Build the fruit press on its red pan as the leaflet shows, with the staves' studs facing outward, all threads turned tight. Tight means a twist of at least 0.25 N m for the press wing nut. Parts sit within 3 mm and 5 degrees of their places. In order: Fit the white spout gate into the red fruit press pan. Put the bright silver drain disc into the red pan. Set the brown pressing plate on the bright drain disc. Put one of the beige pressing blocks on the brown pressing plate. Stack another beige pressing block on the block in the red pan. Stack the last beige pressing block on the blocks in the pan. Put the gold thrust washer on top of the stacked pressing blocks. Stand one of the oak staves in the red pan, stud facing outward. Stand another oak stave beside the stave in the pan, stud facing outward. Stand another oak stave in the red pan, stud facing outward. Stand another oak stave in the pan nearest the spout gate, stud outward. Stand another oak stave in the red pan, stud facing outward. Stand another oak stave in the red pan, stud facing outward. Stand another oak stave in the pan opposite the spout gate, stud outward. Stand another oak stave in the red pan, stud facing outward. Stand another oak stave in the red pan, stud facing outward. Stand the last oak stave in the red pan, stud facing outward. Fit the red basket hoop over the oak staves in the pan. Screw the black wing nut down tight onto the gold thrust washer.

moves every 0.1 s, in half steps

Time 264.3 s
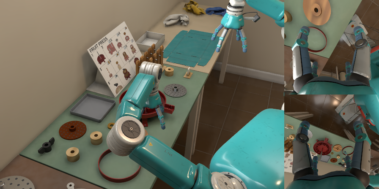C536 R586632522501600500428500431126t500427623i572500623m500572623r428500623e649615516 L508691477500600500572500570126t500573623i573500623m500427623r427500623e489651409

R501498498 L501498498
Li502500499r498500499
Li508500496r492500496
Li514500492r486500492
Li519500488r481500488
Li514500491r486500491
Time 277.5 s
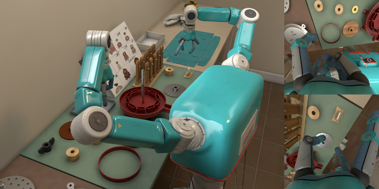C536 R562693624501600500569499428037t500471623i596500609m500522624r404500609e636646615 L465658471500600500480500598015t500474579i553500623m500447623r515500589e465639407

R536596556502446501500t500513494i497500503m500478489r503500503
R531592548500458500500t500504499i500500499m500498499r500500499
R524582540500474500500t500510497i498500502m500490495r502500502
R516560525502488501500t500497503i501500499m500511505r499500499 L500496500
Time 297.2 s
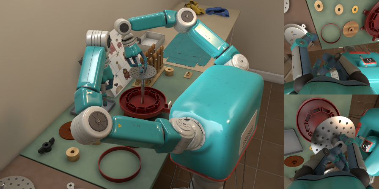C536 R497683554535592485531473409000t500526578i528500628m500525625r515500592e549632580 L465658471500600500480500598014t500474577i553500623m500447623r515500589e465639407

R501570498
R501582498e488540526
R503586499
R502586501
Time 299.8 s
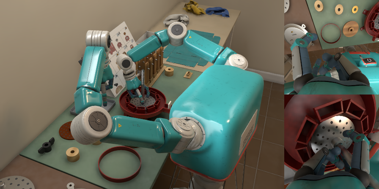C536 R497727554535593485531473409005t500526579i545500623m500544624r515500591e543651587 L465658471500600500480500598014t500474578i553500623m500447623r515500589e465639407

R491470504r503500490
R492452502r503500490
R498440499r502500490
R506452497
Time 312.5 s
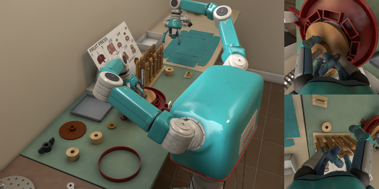C536 R544691650491594467414476455024t500525581i561500623m500562623r515500591e604643620 L494719553541591504443529423007t500473577i548500626m500453626r515500590e469656480

Rr503500489 L501498498i521500498m500480498
Li505500498m500495498
Li497500498m500502498
Li494500499
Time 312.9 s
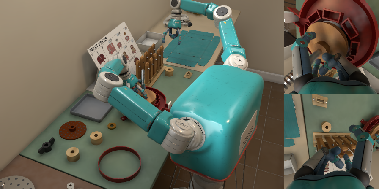C536 R544691650491594467414476455024t500525579i561500623m500562623r514500591e604643620 L494719553541591504443529423015t500474578i556500624m500445624r515500589e469656480

Li496500499m500503499
hold
hold
R505512496500506500500r503500489 L492480498t500523530i539500488m500514500r472500531
R509530491500518500500 L481460497t500552544i536500491m500509500r413500535
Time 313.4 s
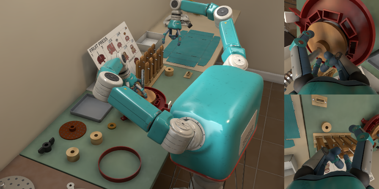C536 R544693649490594467413476456024t500525579i561500623m500562623r514500591e605643620 L493717553541591504443529423013t500476583i561500623m500450623r513500596e469656480

R518554484500546500500 L472444494t500563539i531500489m500506500r398500518
R522574480500574500500 L466444486501504503500t500546518i513500492
R522584480500588500500 L456470460502512508500t500526504i508500494r460500485
R519584481500590500500 L446500432505520512500r485500491e471482441
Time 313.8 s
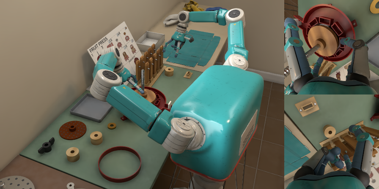C536 R548711646475594478403477511023t500525580i561500623m500562623r514500591e621647620 L483708547537593503437527427070t500539623i594500611m500456623r412500615e467651475

R514580483500584500500 L438520409507528517500r492500494e465482422
R509572487499574502500 L435526398508536523500t500503500
R507552492501546503500e521516500 L434528396507538524500t500502500i501500499
R504532497500520500500e510516503 L433530398507538524500r497500497
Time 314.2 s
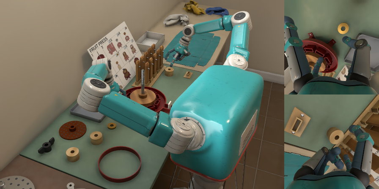C536 R549725644467594490417476550023t500525578i561500623m500562623r514500591e629650619 L470714528524597501419521445074t500543623i596500609m500456623r409500613e459648457

R503512499500506500500e501508503 L435532398505538525500r497500497
R502502501 L437532398502536526500r495500495
L441528404500530525500r495500496
L446524416500524521500
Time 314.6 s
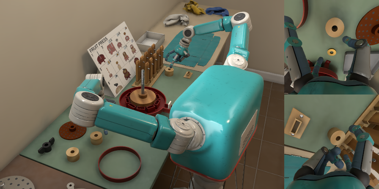C536 R549727644467594491418476552023t500525580i561500623m500562623r514500590e629651619 L455721506505600500405505469075t500544623i597500608m500456623r408500612e456648437

L463518439501514512500r498500498
L477510463500506504500r498500498
L491502484
L498498495
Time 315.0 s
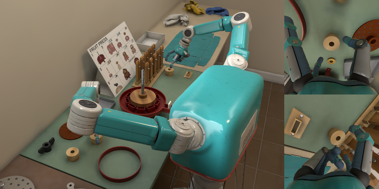C536 R550727644467594491418476552023t500525579i561500623m500562623r514500590e629651619 L448725497500600500403500476075t500544623i597500608m500456623r404500609e456649429

hold
hold
R501506498
R501518498
R500536500
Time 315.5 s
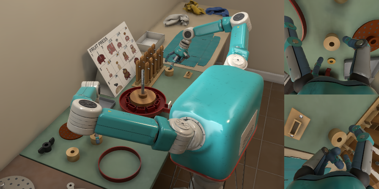C536 R549730644467594491418476552023t500525578i561500623m500562623r514500591e629652619 L448725497500600500403500476075t500544623i597500608m500456623r404500609e456649429

R498548499
R498542499
R500526500
hold
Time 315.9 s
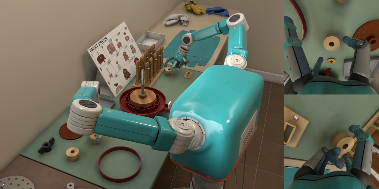C536 R549738644467594491418476552023t500525579i561500623m500562623r514500590e625654621 L448725497500600500403500476075t500544623i597500608m500456623r404500609e456649429

R503500499
hold
hold
Ri490500500m500491500
Ri478500501m500478502
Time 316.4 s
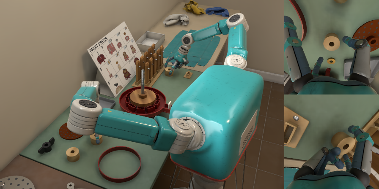C536 R549739644467594491418476552018t500525579i556500623m500557623r514500590e625654621 L448724497500600500403500476075t500544623i597500608m500456623r404500609e456649429

Ri478500501m500478501
Ri483500500m500481499
Ri487500499m500487498
Ri482500496m500483497
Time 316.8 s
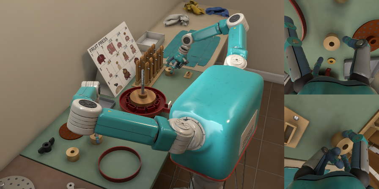C536 R549738644467594491418476552004t500525579i542500624m500542624r514500590e625654621 L448725497500600500403500476075t500544623i597500608m500456623r404500609e456649429

Ri480500496m500479496
hold
Ri482500497
hold
hold
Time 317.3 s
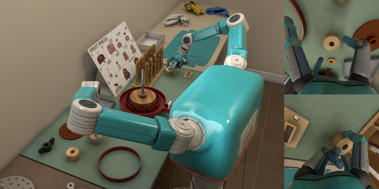C536 R549739644467594491418476552003t500525579i541500624m500542624r515500590e625654621 L448725497500600500403500476075t500544623i597500608m500456623r404500609e456649429

R501478498
R499456497
R495434488500498500500
R489422474500496500500
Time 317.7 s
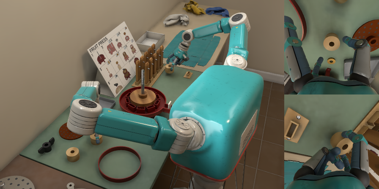C536 R549730643467594491418476552003t500525578i541500624m500542624r514500590e628652620 L448724497500600500403500476075t500544623i597500608m500456623r404500609e456649429

R478416449500492500500
R466418425500490500500e498474492
R459420412500490500500
R458424406500488500500
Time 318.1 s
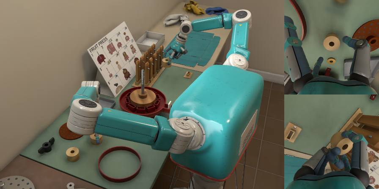C536 R542713628468594489414476546003t500525579i541500624m500542624r515500590e629647618 L448724497500600500403500476075t500544623i597500608m500456623r404500609e456649429

R458426406500486500500
R456428405497488501500
R456428405497488501500e457460491
R457428404500488500500
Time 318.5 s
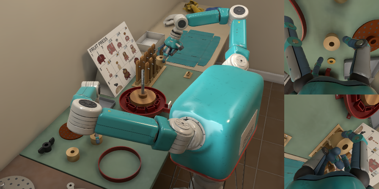C536 R532698608470594485410477538003t500525578i541500624m500542624r514500590e621640617 L448725497500600500403500476075t500544623i597500608m500456623r404500609e456649429

R457430404500488500500
R457432404500488500500
R456432405499488502500e439454474
R455432403499486502500e438452468
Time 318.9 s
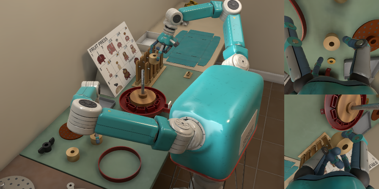C536 R523685589471594484408477531003t500525579i541500624m500542624r515500590e608630613 L448725497500600500403500476075t500544623i597500608m500456623r404500609e456649429

R455434403500486500500e433456464
R455436403500488500500e433458459
R458446406499490502500e437464457
R463458416499492502500e445472459
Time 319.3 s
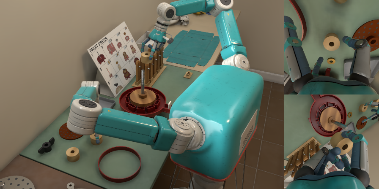C536 R511670566473594481405477521003t500525578i541500624m500542624r515500590e593621604 L448725497500600500403500476075t500544623i597500608m500456623r404500609e456649429

R474490443e460486474
R486520467500498500500e474498488
R496534486e486506501
R500532496e494508506
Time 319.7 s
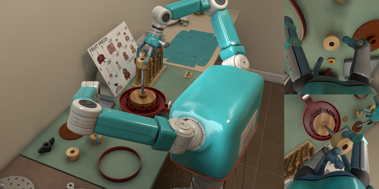C536 R507673557474595481404477519003t500525578i541500624m500542624r514500590e586619600 L448725497500600500403500476075t500544623i597500608m500456623r404500609e456649429

R503516499499500502500e500506504
R503504499e501502503
R502498501e502500501
hold
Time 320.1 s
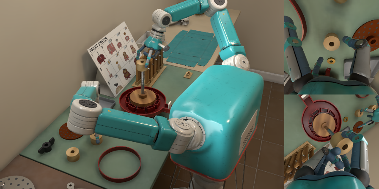C536 R507675557473594480405477519003t500525579i541500624m500542624r515500590e586620601 L448724497500600500403500476075t500544623i597500608m500456623r404500609e456649429

hold
R503502499
R504510500
R506516501498500499500
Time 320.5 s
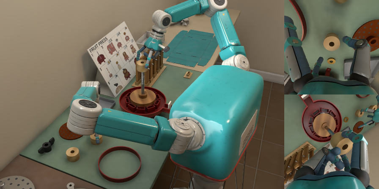C536 R507677557473594480405477519003t500525578i541500624m500542624r514500590e587620601 L448725497500600500403500476075t500544623i597500608m500456623r404500609e456649429

R504518500
R502528501
R501540498
R501558498e488510505
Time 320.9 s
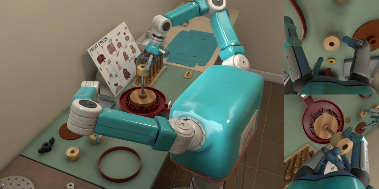C536 R508684558474594480404477519003t500525579i541500624m500542624r515500590e585623603 L448724497500600500403500476075t500544623i597500608m500456623r404500609e456649429

R501572498
R503580499
R503582499
R502570496e477514501
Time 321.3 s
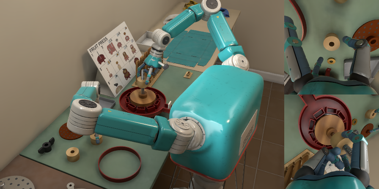C536 R508699558474594480404477519003t500525578i541500624m500542624r515500590e581627605 L448725497500600500403500476075t500544623i597500608m500456623r404500609e456649429

R502554496
R503534499
R503522499
hold
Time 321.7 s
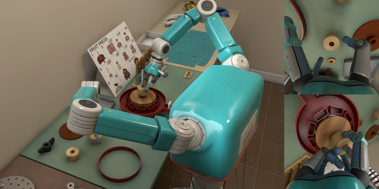C536 R508711558474594480404477519003t500525579i541500624m500542624r515500590e577629605 L448725497500600500403500476075t500544623i597500608m500456623r404500609e456649429

R501500498
hold
hold
Ri517500500m500518500
Ri522500498m500522498
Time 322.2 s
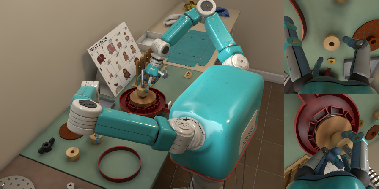C536 R508711558474594480404477519003t500526578i542500624m500542624r515500590e577629605 L448725497500600500403500476075t500544623i597500608m500456623r404500609e456649429

Ri522500498m500522497
Ri517500497m500517497r503500489
Ri504500500m500504499
Ri499500500m500498501r503500489
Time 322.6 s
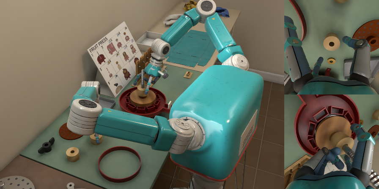C536 R508711558474594480404477519027t500525578i565500622m500566622r515500590e577629605 L448725497500600500403500476075t500544623i597500608m500456623r404500609e456649429

Ri496500501m500495501
hold
hold
R511480506t500477533i534500485m500492500r472500530 L500506500t500495500m500505500
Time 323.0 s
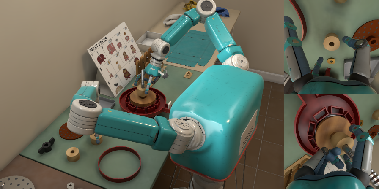C536 R508711558474594480404477519023t500526579i562500623m500562623r515500589e577629605 L448725497500600500403500476075t500544623i597500608m500456623r404500609e456649429

R519458515t500452544m500488500r414500534 L500516500
R527442521m500488500r391500512 L503532499500498500500t500495500m500505500
R533436532503500499500i510500493m500488500 L503544499t500495500m500505500
R539438558506500494500t500489504m500488500e567492516 L501536498t500495500m500505500
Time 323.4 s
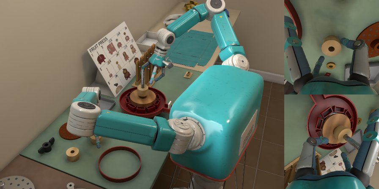C536 R514699564474595481404478519054t500479622i596500609m500547623r412500615e588627608 L448733497500600500403500475062t500537623i597500608m500462623r404500609e455652430

R546446584508500489500m500488500r485500489e570498518 L501522498t500495500m500505500
R550448600510502485500m500488500e566506517 L502508501502500501500t500495500m500505500
R551448607511502483500m500488500e560508515 Lt500495500m500505500
R550450609511502483500m500488500e552506510 Lt500495500m500505500
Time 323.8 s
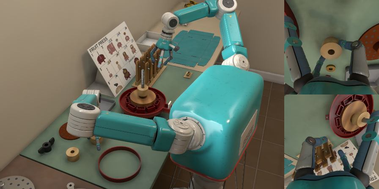C536 R525687586485598487403487518042t500477623i596500608m500533623r404500608e603628611 L448735497500600500403500475050t500531623i597500608m500468623r404500609e454654431

R550450609513502484500m500488500e543506505 L501496498t500495500m500505500
R550450609514502483500t500509496i498500502m500488496r501500501e535506503 Lt500497500m500505500
R551450607514502483500t500499500i500500501m500497500r499500500e526504503 Lt500492497i499500501m500512496r501500501
R548452601512502486500t500504498i499500501m500492497r501500501e521504503 Lt500478490i496500504m500531485r504500504
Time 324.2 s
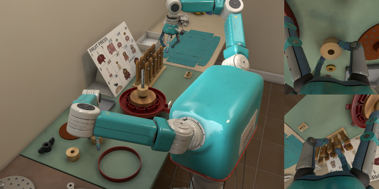C536 R537677610496600496402497518029t500480622i596500609m500523622r404500608e611629612 L448735497500600500403500475045t500529623i596500609m500470623r404500609e454654430

R543460589510502490500t500510495i497500502m500483492r504500503e515504501 L501494498t500467480i495500504m500544469r505500504
R530470566507502492500t500500501i500500499m500499500r500500501 L501478498t500465477i495500504m500546464r505500504
R519480540t500493503i503500497m500506504 L502458501i495500504m500547465r505500504
R511490517t500491504i504500496m500510505 L508436507i495500504r505500504e511466497
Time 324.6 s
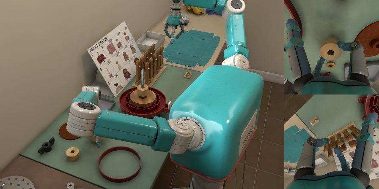C536 R542671623501600499402501519026t500480622i593500612m500519622r405500609e614630612 L448729497500600500403500475043t500526622i590500613m500470623r410500614e455652429

L518420517t500467479i495500504r506500504
Ri502500498r499500499 L535412537500498500500i494500504m500547464r506500504
L550410554500496500500
R500498500i502500498 L558412565500496500500r505500503
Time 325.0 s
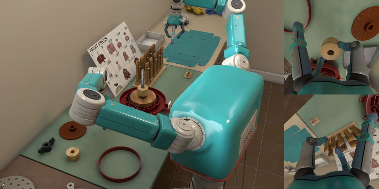C536 R543671623501600500402501519032t500478623i592500612m500523623r404500608e614630612 L457710507500600501404500473043t500526622i584500618m500470622r416500618e458643434

Ri504500496 L563416568500496500500i497500502
L565418569500496500500
L565418569500496500500
L565420569500496500500e539458571
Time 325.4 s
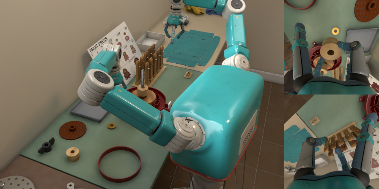C536 R543671623501600500402501519032t500477623i592500612m500523623r404500608e614630612 L471693522500600500404500470043t500526622i582500619m500470622r419500620e463635448

L567422570500496500500
L567422570500496500500
L566422572500496500500
L566424572500494500500
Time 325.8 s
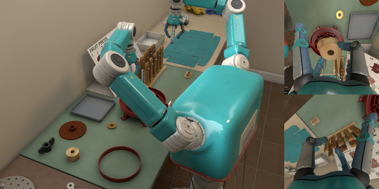C536 R543671623501600500402501519032t500477623i592500612m500523623r404500608e614630612 L484678535500600500405500468043t500526622i581500620m500470622r420500620e475627464

L567428573
L565438569500496500500
L558452561
L539486542
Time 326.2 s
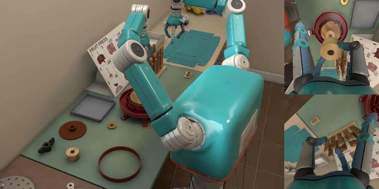C536 R543671623501600500402501519032t500477623i592500612m500523623r404500608e614630612 L499665552500600499406500465043t500526622i581500620m500470622r420500620e490625480

L522520523
L509534509
L504530502
L501516498
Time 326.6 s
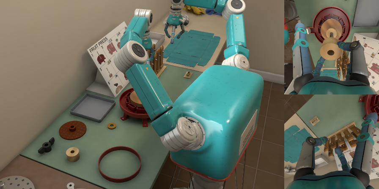C536 R543671623501600500402501519032t500477623i592500612m500523623r404500608e614630612 L501671554500600499406500465043t500526622i581500620m500470622r420500620e490627483

hold
hold
hold
L500504500
L498510499
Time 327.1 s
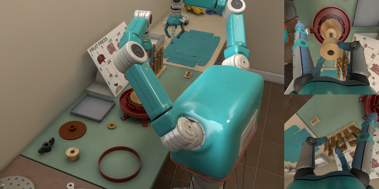C536 R543671623501600500402501519032t500477623i592500612m500523623r404500608e614630612 L501672554500600500406500465043t500526622i581500620m500470622r420500620e490627483

L498514499501498498500
L501516498
L503526499
L503538499
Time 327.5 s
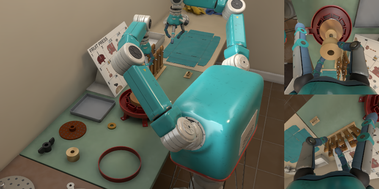C536 R543671623501600500402501519032t500477623i592500612m500523623r404500608e614630612 L500678554501600500407501464043t500526622i581500620m500470622r420500620e488629483

L503556499
L501568498
L501562498
L501548498
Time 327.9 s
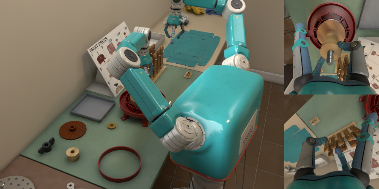C536 R543671623501600500402501519032t500477623i592500612m500523623r404500608e614630612 L500691554501600500407501464043t500526622i581500620m500470622r420500620e484633483

L501532498
L501520498
hold
L502500501
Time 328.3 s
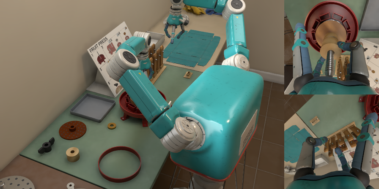C536 R543671623501600500402501519032t500477623i592500612m500523623r404500608e614630612 L500696554501600500407501464043t500526622i581500620m500470622r420500620e483635484

hold
hold
L501502498t500474486i501500499m500539476r501500500
L501506498t500490497i501500500m500516495
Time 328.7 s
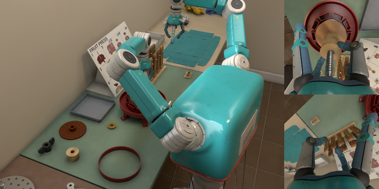C536 R543671623501600500402501519032t500477623i592500612m500523623r404500608e614630612 L500697554501600500407501464043t500527622i581500620m500470623r421500620e483636484

L501508498t500501500m500499500r499500500
L501506498t500502500m500498500r499500500
Lt500503500i499500501m500498500
L503496499t500503500m500497500
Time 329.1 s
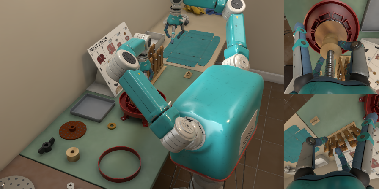C536 R543671623501600500402501519032t500477623i592500612m500523623r404500608e614630612 L500699554501600500407501464049t500530622i582500619m500467623r419500620e483636484

L501478498t500513500i506500496m500488500r493500496
L498458492t500513501i508500494r489500493
L486442472
L472440446i510500492
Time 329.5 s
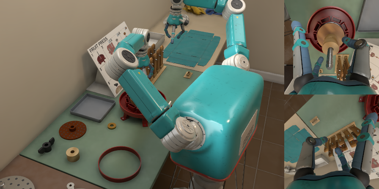C536 R543671623501600500402501519032t500477623i592500612m500523623r404500608e614630612 L498689550501600500407501464073t500543623i587500616m500457623r411500614e482633481

L458466418500502500500t500502500i510500492m500499500r497500497
L448498399i508500493r497500497
L442524393500502500500i503500497r496500497
L442538398500504500500i502500498r496500497e454506400
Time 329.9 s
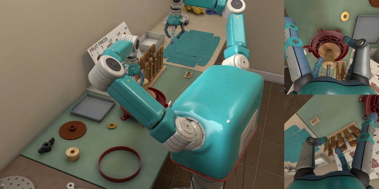C536 R543671623501600500402501519032t500477623i592500612m500523623r404500608e614630612 L487689531500600501406501465075t500544623i594500610m500456623r411500614e471630461

L439544403
L435544406499504502500r497500497
L429546409499506502500r497500497
L424546413500506500500r497500497
